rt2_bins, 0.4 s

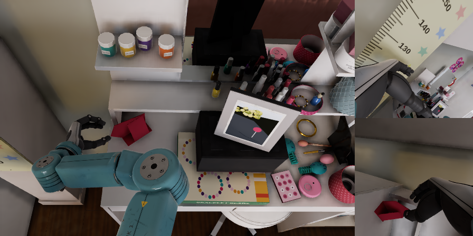R 589 -272 112, 23 -78 -58, 96 29 0, 33, tips 15 23 125, 21 71 126, 4 70 126. L 521 86 510, -24 -97 -5, -97 24 -1, 96, tips 15 12 123, 21 -106 124, 4 -106 125. Camera 193 -359 874, 45 -17 -88, -26 -96 5

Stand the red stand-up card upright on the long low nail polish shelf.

0 134 113 108 128 128 128 193 128 134 127 128 124 127 128 126 127 128 128 128 128 128 128 0 128 128 128 128 128 128 128 128 128
